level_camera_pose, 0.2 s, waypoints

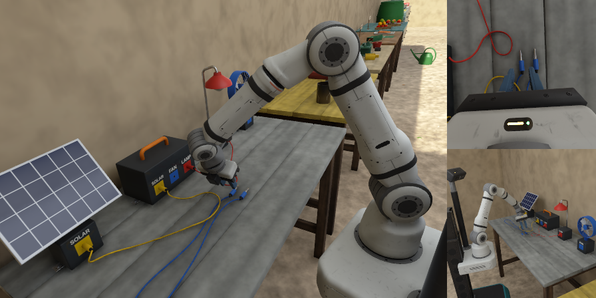R -29 521 765, 24 86 44, 87 1 -50, 30. Base. Camera 581, -4 46 89, 100 8 0
R493630441524586544587501450030 B500500500

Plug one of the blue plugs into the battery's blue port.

R494635444524587543587500451031
